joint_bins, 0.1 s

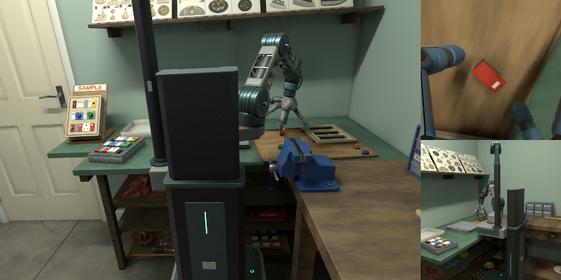R joints 74 -39 37 94 -13 51 -4, 479 -353 65, 5 14 -99, 94 -35 0, 85, tips 0 -52 158, 124 0 138, 0 52 157, -124 0 138. Torso joints 579. Base. Camera -894 -99 539, 92 10 -37, 8 -100 -6

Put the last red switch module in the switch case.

128 129 132 128 129 124 127 98 128 128 128 128 128 128 128 128 128 128 128 128 128 128 128 128
